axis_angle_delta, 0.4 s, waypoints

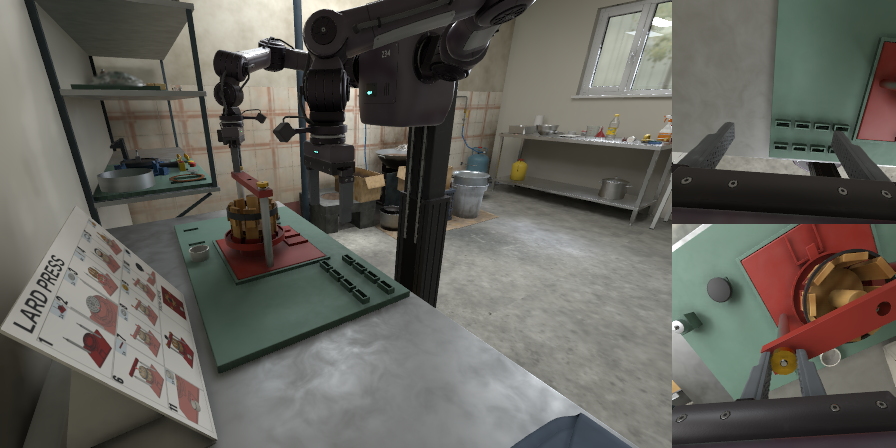R 555 -157 268, 0 0 -100, 39 92 0, 27. L 505 331 265, 0 0 -100, 0 -100 0, 110. Base. Camera 785 830 451, -48 -80 -36, -86 51 0

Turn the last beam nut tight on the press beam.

right position: 0.0 0.0 0.0; gripper: 4.2
left position: 0.1 0.0 -0.1; rotation: 0.74 -0.67 0.07 0.1
base: 0.0 0.0 0.0
